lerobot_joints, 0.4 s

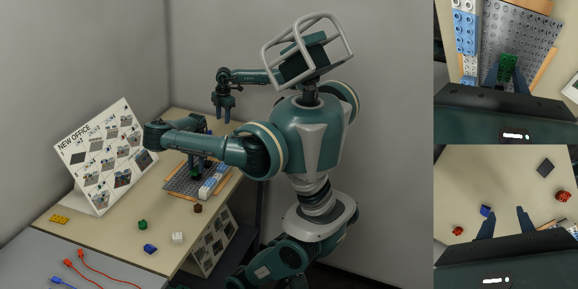R joints 84 30 -87 69 -95 88 -45, 573 -197 105, 0 -1 -100, -100 10 0, 46. L joints 93 32 -110 105 -93 72 3, 427 112 57, 1 1 -100, 94 34 1, 31. Torso joints 377. Base. Camera -675 1156 1103, 59 -62 -52, -72 -69 1
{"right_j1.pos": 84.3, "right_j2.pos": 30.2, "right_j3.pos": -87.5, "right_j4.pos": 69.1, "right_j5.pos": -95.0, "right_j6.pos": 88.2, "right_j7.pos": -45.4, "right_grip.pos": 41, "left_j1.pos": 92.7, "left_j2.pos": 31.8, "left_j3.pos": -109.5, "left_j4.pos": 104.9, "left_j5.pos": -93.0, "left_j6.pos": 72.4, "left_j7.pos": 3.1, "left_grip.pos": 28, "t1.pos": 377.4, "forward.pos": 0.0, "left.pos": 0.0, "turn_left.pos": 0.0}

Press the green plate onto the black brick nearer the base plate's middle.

{"right_j1.pos": 84.3, "right_j2.pos": 30.1, "right_j3.pos": -87.5, "right_j4.pos": 69.0, "right_j5.pos": -95.0, "right_j6.pos": 88.2, "right_j7.pos": -45.4, "right_grip.pos": 41, "left_j1.pos": 91.5, "left_j2.pos": 30.9, "left_j3.pos": -109.9, "left_j4.pos": 104.0, "left_j5.pos": -94.1, "left_j6.pos": 71.4, "left_j7.pos": 3.3, "left_grip.pos": 1, "t1.pos": 377.4, "forward.pos": 0.0, "left.pos": 0.1, "turn_left.pos": 0.0}
